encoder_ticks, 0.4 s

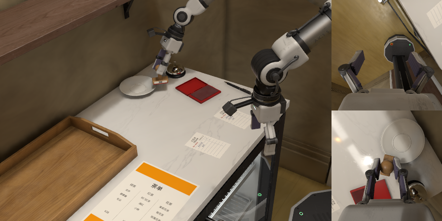R joints 126 13 72 15 -26 -38, 768 -333 106, 51 13 -85, 24 -97 -1, 29. L joints 149 0 96 0 -53 0, 563 248 187, 0 0 -100, 0 -100 0, 96. Torso joints 663. Camera 883 1030 886, -8 -81 -58, -99 14 -6
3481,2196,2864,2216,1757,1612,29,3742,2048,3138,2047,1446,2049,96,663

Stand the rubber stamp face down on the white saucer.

3310,2164,2513,2073,1614,1926,0,3742,2048,3138,2047,1446,2048,96,663
